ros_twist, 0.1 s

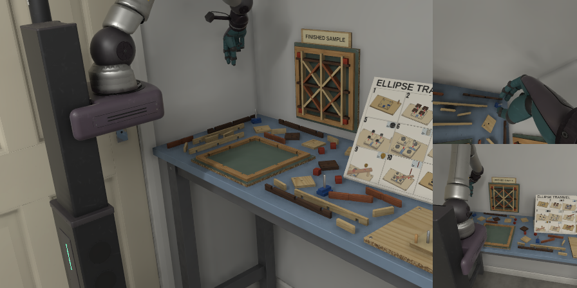R 589 198 1156, 0 0 -100, 38 92 0, 20, tips 15 29 125, 23 65 125, 6 65 125, -10 40 67, -21 39 60. Base. Camera -475 -1225 1508, 53 78 -35, 81 -59 -8

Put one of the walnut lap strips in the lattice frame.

twist: {linear: {x: 0.058, y: 0.073, z: -0.133}, angular: {x: 0.10, y: 0.02, z: 0.39}}
gripper: {position: 0.020}
thumb: {thumb_x: 0.000, thumb_y: 0.000, thumb_z: 0.000}
index: {index_x: 0.000, index_y: 0.000, index_z: 0.000}
middle: {middle_x: 0.000, middle_y: 0.000, middle_z: 0.000}
ring: {ring_x: 0.000, ring_y: 0.000, ring_z: 0.000}
little: {little_x: 0.000, little_y: 0.000, little_z: 0.000}
cmd_vel: {linear: {x: 0.000, y: 0.000}, angular: {z: 0.00}}
